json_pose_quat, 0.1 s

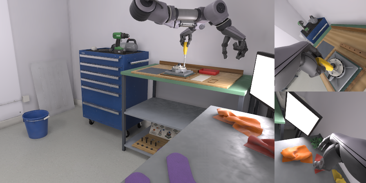R 380 -400 1120, 0 0 -100, 98 -18 0, 41, tips 15 19 124, 23 75 126, 5 75 125, -11 40 66, -27 38 59. L 453 390 1105, -5 -3 -100, 50 -87 0, 19, tips 15 -29 124, 22 -64 125, 5 -62 125, -12 -43 56, -28 -40 50. Base. Camera -207 -1330 1243, 15 95 -29, 99 -15 1
{"right": {"position": [0.380, -0.400, 1.120], "rotation": [0.000, -0.767, -0.642, 0.001], "gripper": 0.041, "thumb": [0.015, 0.019, 0.124], "index": [0.023, 0.075, 0.126], "middle": [0.005, 0.075, 0.125], "ring": [-0.011, 0.040, 0.066], "little": [-0.027, 0.038, 0.059]}, "left": {"position": [0.453, 0.390, 1.105], "rotation": [0.007, 0.966, 0.258, -0.026], "gripper": 0.019, "thumb": [0.015, -0.029, 0.124], "index": [0.022, -0.064, 0.125], "middle": [0.005, -0.062, 0.125], "ring": [-0.012, -0.043, 0.056], "little": [-0.028, -0.040, 0.050]}, "base": [0.000, 0.000, 0.000]}

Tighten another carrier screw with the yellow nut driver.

{"right": {"rotation": [0.001, -0.767, -0.641, 0.001], "gripper": 0.042, "thumb": [0.014, 0.018, 0.125], "middle": [0.005, 0.076, 0.125], "little": [-0.027, 0.037, 0.059]}, "left": {"position": [0.453, 0.390, 1.104], "rotation": [0.011, 0.966, 0.258, -0.026], "gripper": 0.005, "thumb": [0.021, -0.065, 0.108], "index": [0.020, -0.039, 0.114], "middle": [0.005, -0.049, 0.119]}}
